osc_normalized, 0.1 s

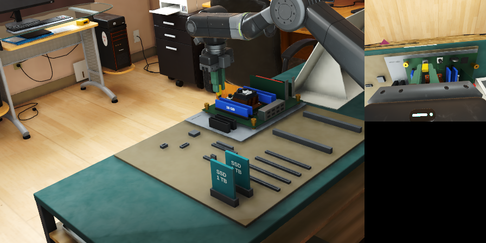R 798 -76 84, 0 0 -100, -1 -100 0, 16. Base. Camera -230 970 670, 69 -58 -43, -68 -73 -10

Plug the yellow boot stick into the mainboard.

[0.000, -0.001, -0.021, 0.000, 0.000, 0.000, 1.00, 0.000, 0.000, 0.000]
